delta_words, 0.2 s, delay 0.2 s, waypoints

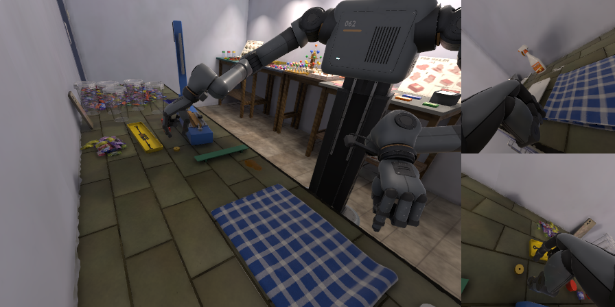R -185 329 708, 1 100 1, -99 1 -15, 19, tips 17 22 123, 26 71 125, 6 44 75, -13 41 67. L 318 323 293, -10 94 -32, 31 34 89, 0, tips 24 -44 81, 24 -47 124, 6 -44 75, -13 -41 67. Base. Camera 395, 2 50 87, 100 -4 0

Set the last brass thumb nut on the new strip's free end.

R right 1 down 34 near 19 tipnear 1 ccw 1 open 1t500500500i500499500m500500500r500500500 L right 0 tipaway 0t500500500i500501500m500500501r500500500 B500500499
